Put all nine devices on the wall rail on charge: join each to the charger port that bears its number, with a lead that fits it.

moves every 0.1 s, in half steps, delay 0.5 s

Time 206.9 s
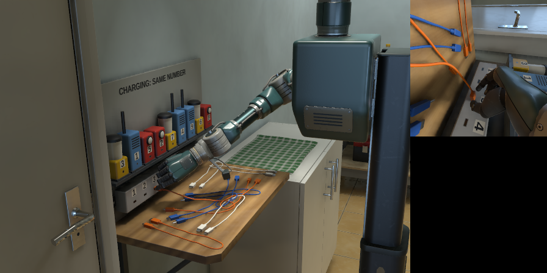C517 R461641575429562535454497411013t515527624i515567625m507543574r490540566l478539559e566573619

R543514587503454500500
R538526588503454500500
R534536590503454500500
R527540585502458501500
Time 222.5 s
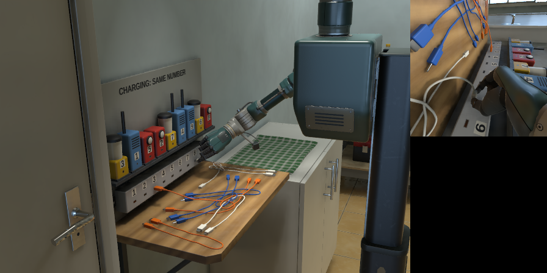C517 R492642636429565527463498407004t516533624i516559625m507545563r489543556l478542551e592558626

hold
Rt503527488i506472486
R489498504t504534484i507466481
R486498504t504534483
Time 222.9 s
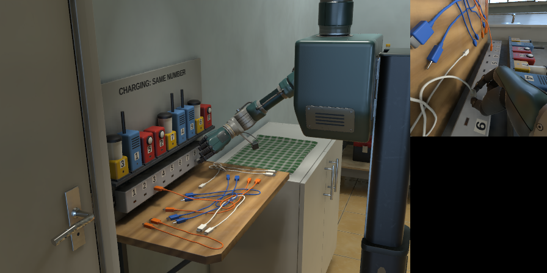C517 R491642637429565527463498407004t516534624i520559625m507545563r489543556l478542551e592558626

R485496506
R482498506
hold
R485498506500502503500
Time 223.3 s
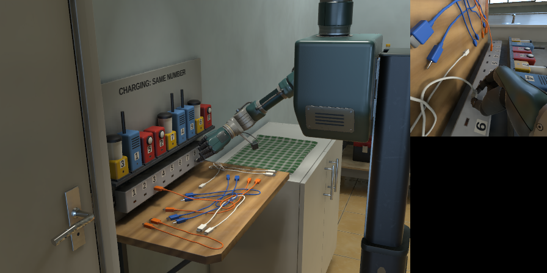C517 R491643637429565527463498407004t516534624i516559625m507545563r489543556l478542551e591558626

hold
hold
R486500504
R489500501
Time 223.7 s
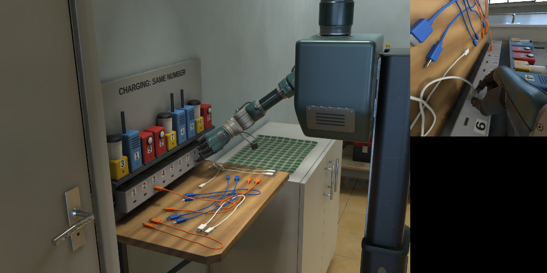C517 R491642637429565527463498407003t516534623i516559625m507545563r489543556l478542551e591559626

R494498498
R501498496t502526489i504473487
R502498494t500509497i501490497
Rt500499500i500501500
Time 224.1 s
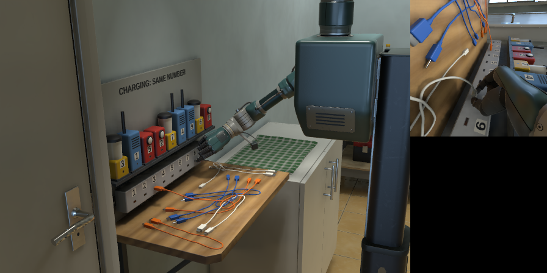C517 R491642637429565527463498407003t516534623i516559625m507545563r489543556l478542551e591559626

Rt500499500i499501500
Rt500499500i500502500
Rt500499500i500502500
R502498497t500497500i500504500
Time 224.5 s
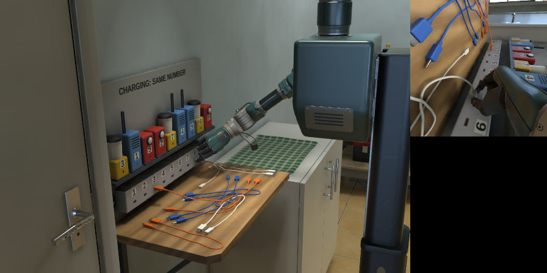C517 R491643637429564527463498407004t516534623i517559625m507545563r489543556l478542551e592559626

Ri500503500
Rm500500501
R501498498t500499500m500499505r500499504l500500503
Ri499501500m500500506l501498505
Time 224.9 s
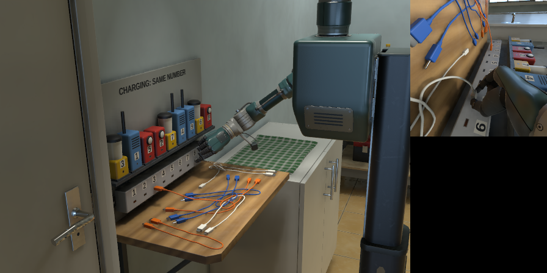C517 R491642637428564528462498407008t516531624i516562625m507545563r489543556l478542551e592559626

Rt499499501m500500506r501497504l501497504
Ri499501500r500499505l501498504
Rr500499505l500499504
Rm499500502r500501503l500500503
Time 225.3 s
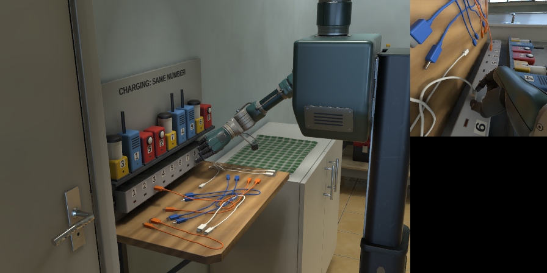C517 R491642637428564528462498407012t516528624i516565625m507545563r489543556l478542551e592559626

Rr500500502
R507494495m500500502
R513488493
R524478489m500500502r500500501
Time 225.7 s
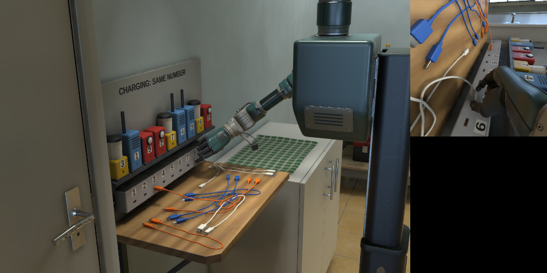C517 R491642637428564528462498407013t515527625i515566625m507545570r490540563l479539557e592559626

R530470481500498500500m500499501
R532460466500492500500m500499501
R524456450502486501500m500499501
R508470428503476500500
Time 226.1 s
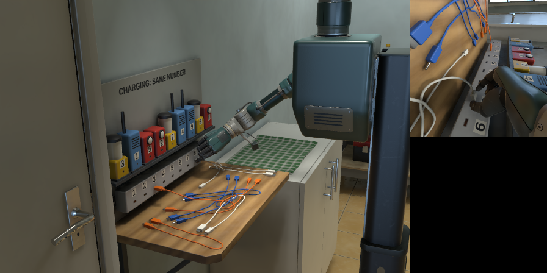C517 R492642637428564528462498407014t515527625i515566625m506545572r490540565l478539559e593558626

R492490410503466500500
R479508404502462501500
R472522407502464501500
R468532411502464501500e435524502
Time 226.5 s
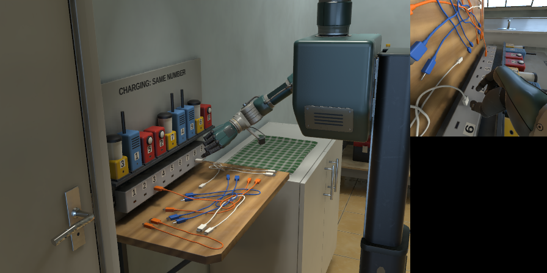C517 R498635632427564525466498406013t515527625i515566625m506544573r490540566l478539559e600554626

R466538417502466501500e424526499
R466540427502468501500
R473542438502472501500
R482540458500482500500
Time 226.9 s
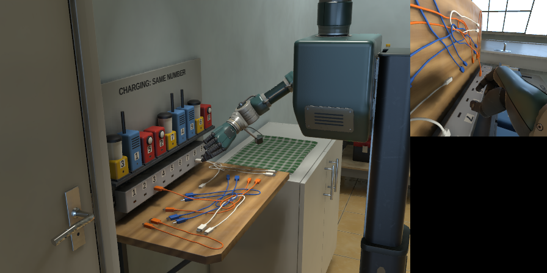C517 R495634613423563508489500401013t515527625i515566625m506543574r490540566l478539559e599553626

R490530477500490500500
R497516490
hold
hold
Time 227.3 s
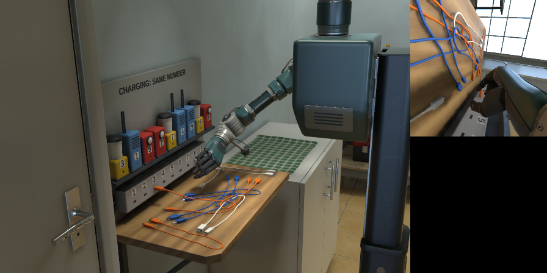C517 R487644594423562487517501401013t515527625i515566625m506543574r490540566l478539559e581560625

hold
R500498497
hold
R500498497
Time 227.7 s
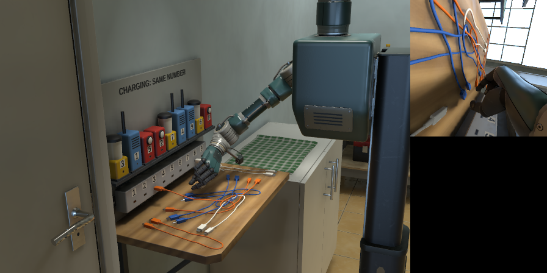C517 R486648591424563484521500402013t515527625i515566625m506543574r490540566l478539559e577563624

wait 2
R494512498
R488526496502498501500
R489532494
R495528496
R500520497
R502514497
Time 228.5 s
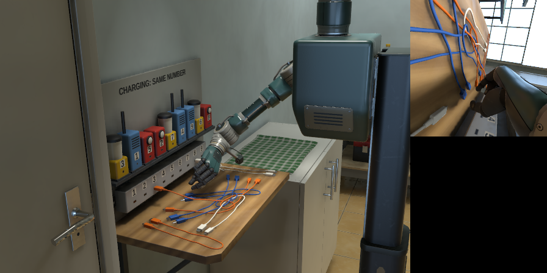C517 R485648591424562484521501402013t515527625i515566625m506543574r490540566l478539559e577563624

R502512497
Rt500506499i500496500
R500500497t500506500
Ri500495500
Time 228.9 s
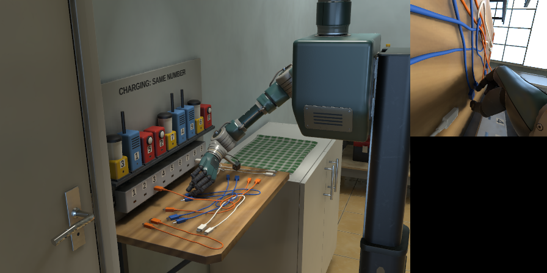C517 R483655591423562483522501402012t515527625i515565625m506543574r490540566l478539559e573568622

Rt500504500i500495500
Rt501500500i501494500
Rt501509497i501491497m500500499r500500499
Rt502519493i503482493m500500497r500500497l501500498
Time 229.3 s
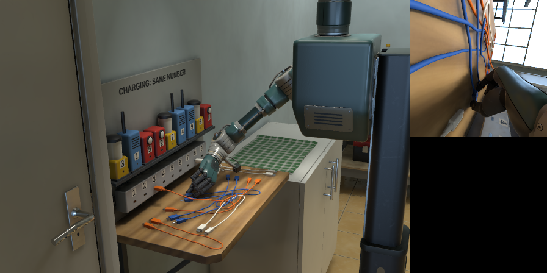C517 R483656591424562483522501402009t515530624i515564625m506543574r490540566l478539559e572569622

Rt503527489i505476489
Rt503525490m500500497r500500497l501501497
Ri505475489m500500497r500500497
Rm500500497l500500498
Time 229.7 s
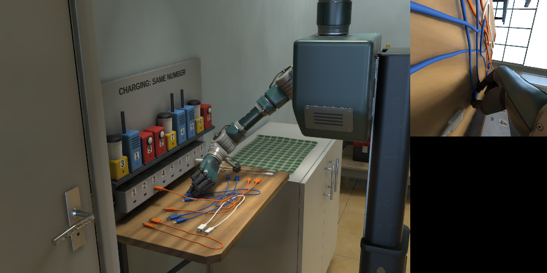C517 R483656590423562483522501402006t515532625i515561626m506543574r490540566l478539559e572569622

Rm500500497r500500497l500500498
hold
R501492498m500500497r500501497l500501498
R501480498
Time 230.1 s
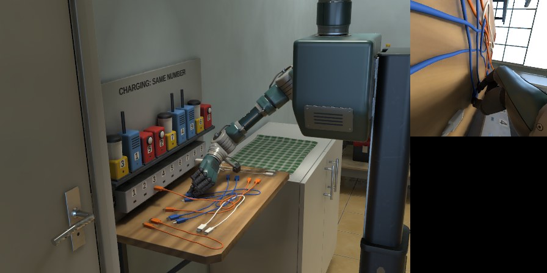C517 R483656590423562483522501402003t515535624i515560625m507544571r490540563l479540556e572569622

R506464505500506500500t502521492i504478491m500500497r500501497l500501498
R514454521500516500500t501514496i502486495m500500497l500501498
R528452542497528500500t501511497i502489496r500501498
R537452562496536502500m500501498l500501499
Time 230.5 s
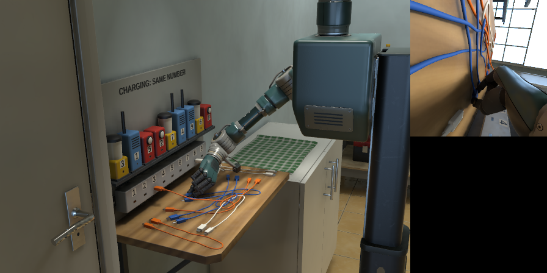C517 R483656590424562484522501402003t515535624i515560625m507544568r490540560l479540554e572569622

R543458577496540502500t501513496i502487496r500502499
R543464585497542500500t501512496i502489496
R542472586497540500500
R540476588496538502500i502488496
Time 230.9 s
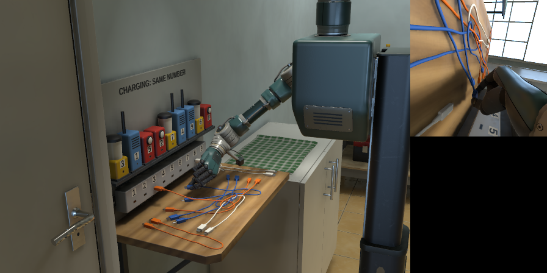C517 R485649594423562490514501401003t515534624i515560625m507544564r490541557l478541552e577565624

R537482592496534502500r499500500
R533488594499530502500
R524500593499522502500
R513514584e483508502
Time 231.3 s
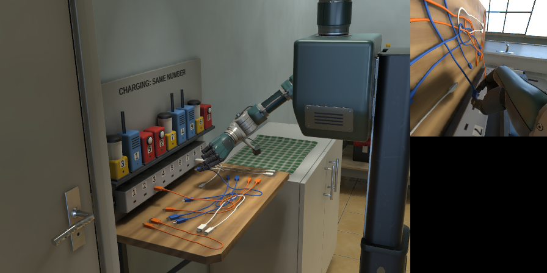C517 R494640613423562512483498401004t515534624i516561625m507545562r490543556l478542551e595558626

R499524566e463516504
R488524539
R490520515
R496508502
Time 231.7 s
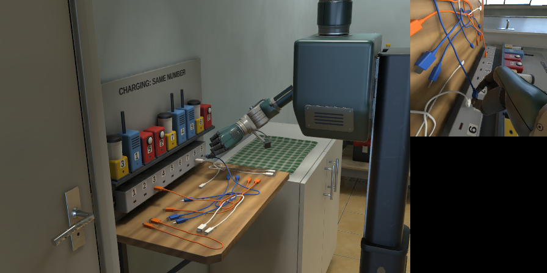C517 R502637634427562529460496408004t515534624i516561625m507545562r490543556l478542551e605555625

R501500498503502500500
hold
hold
R500498497
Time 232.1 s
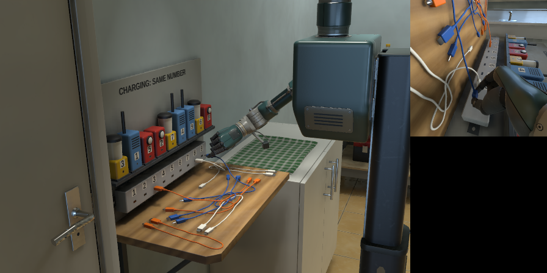C517 R502642647427562530458495409004t515534624i516561625m507545562r490543556l478542551e599558626

hold
hold
hold
hold
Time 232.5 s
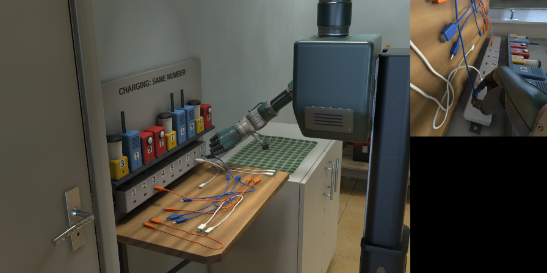C517 R501643647428562531458496409004t515534624i516561625m507545562r490543556l478542551e598559625

hold
hold
hold
hold
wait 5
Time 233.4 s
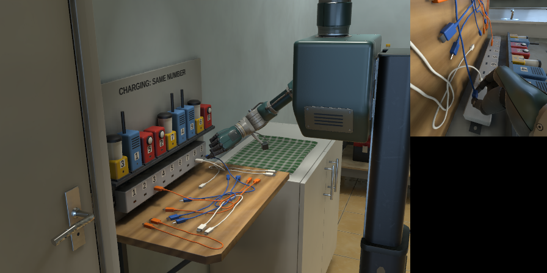C517 R501643647428562531458496409004t515534624i516561625m507545562r490543556l478542551e598559625

Rt502511497
hold
R500498497500500497500
R497498498499500494500
R494496498501502493500
R494496501
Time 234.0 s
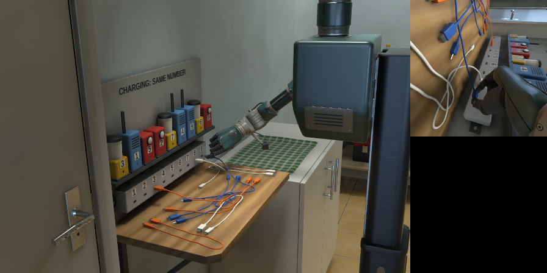C517 R501643647428562531458496409004t515534624i516561625m507545562r490543556l478542551e598559625

R497496500
R497498500
R496498499
R496498499
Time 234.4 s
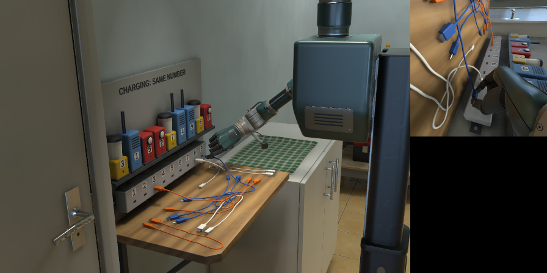C517 R501643647429564531457497410004t515534624i516561625m507545562r490543556l478542551e598558626

R496498499
R496498499
R496498499
hold
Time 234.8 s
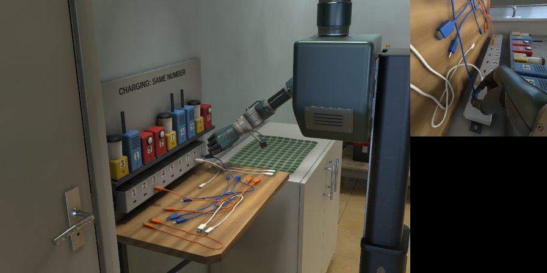C517 R500643648431564532457498410004t516534624i516561625m507545562r490543556l478542551e597558626

Rt500512497i502487496
Rt500515495i502484494
Rt501518494i503482493
R498498499503500500500t502525490i505475489m500500501
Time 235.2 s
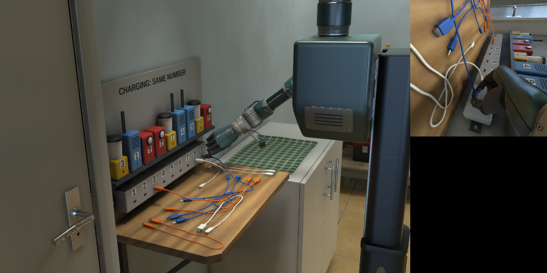C517 R499643648431564532457498410004t516534624i516561625m507545562r490543556l478542551e596558626

R497498500507498498500t503534483i507466482
R496496502508498496500t504536481i508464480
R495496503505498497500
R493498505
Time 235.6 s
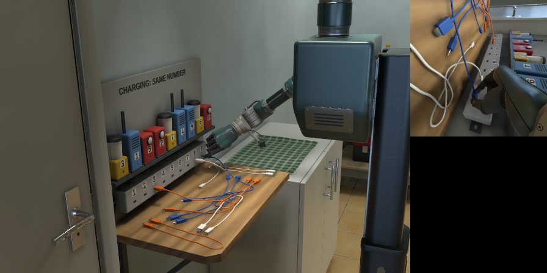C517 R499643648431564532457498410004t516534624i516561625m507545562r490543556l478542551e596558626

R492498507t503534483
R491498508
R490498510
R487498510
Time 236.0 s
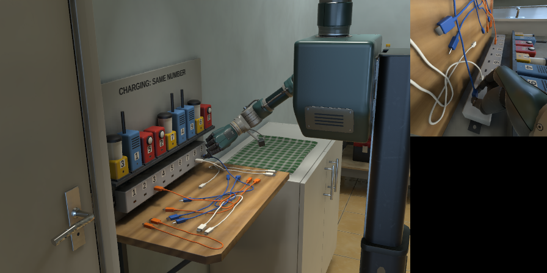C517 R498643649431565533458502409002t516536624i516561625m507545563r490543556l478542551e595558626

R486498512
R486498512
R483498512
R482498514
